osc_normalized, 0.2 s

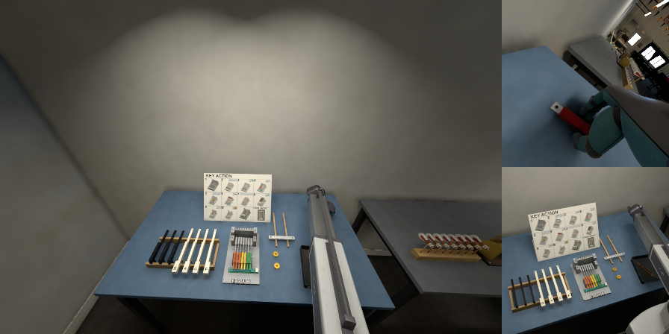R 790 -286 15, 0 0 -100, -1 -100 0, 34, tips 15 23 122, 24 72 123, 6 72 123, -9 31 79, -18 32 70. Base. Camera 43 173 872, 83 2 -56, 3 -100 0

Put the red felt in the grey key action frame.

[0.000, 0.000, 0.000, 0.000, 0.000, 0.000, 0.41, 0.000, 0.027, 0.000, 0.000, -0.023, 0.000, 0.000, -0.032, 0.000, 0.000, 0.000, 0.000, 0.000, 0.000, 0.000, 0.000, 0.000, 0.000]
